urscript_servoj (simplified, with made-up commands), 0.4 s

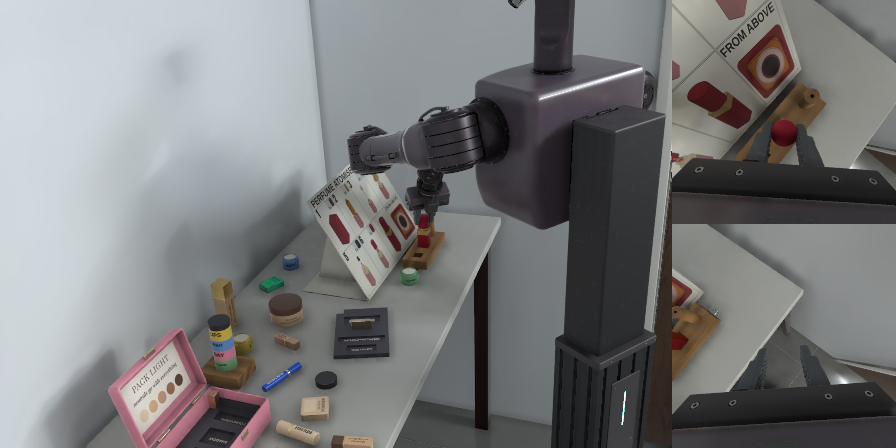R joints 0 0 24 113 -60 -84 -131, 491 -313 160, 44 -9 -89, -21 -98 0, 41. L joints 72 4 -97 65 -52 -30 -56, 590 -75 111, 43 -14 -89, -31 -95 0, 29. Torso joints 836. Base. Camera -933 1017 971, 80 -43 -42, -50 -86 -9
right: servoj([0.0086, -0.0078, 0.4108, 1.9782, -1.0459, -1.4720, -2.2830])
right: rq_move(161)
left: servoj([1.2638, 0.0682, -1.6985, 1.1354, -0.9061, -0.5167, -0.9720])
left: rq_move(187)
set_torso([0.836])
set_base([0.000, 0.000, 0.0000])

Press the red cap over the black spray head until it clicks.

right: servoj([0.0126, -0.0036, 0.4084, 1.9706, -1.0435, -1.4709, -2.2824])
left: servoj([1.2414, 0.0517, -1.7199, 1.0904, -0.8637, -0.5054, -1.0018])
left: rq_move(252)
set_base([0.000, 0.000, 0.0003])
